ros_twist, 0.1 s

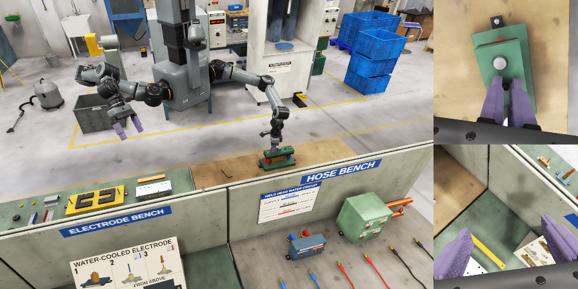R 301 -521 1444, 59 -1 -81, 34 -90 26, 94. L 515 294 987, 0 0 -100, -62 78 1, 13. Base. Camera 1206 -856 2072, -58 53 -62, 69 72 -3

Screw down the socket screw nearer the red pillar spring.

right_twist: {linear: {x: 0.000, y: 0.000, z: 0.000}, angular: {x: 0.00, y: 0.00, z: 0.00}}
right_gripper: {position: 0.094}
left_twist: {linear: {x: 0.000, y: 0.000, z: 0.000}, angular: {x: 0.00, y: 0.00, z: 0.00}}
left_gripper: {position: 0.000}
cmd_vel: {linear: {x: 0.000, y: 0.000}, angular: {z: 0.00}}
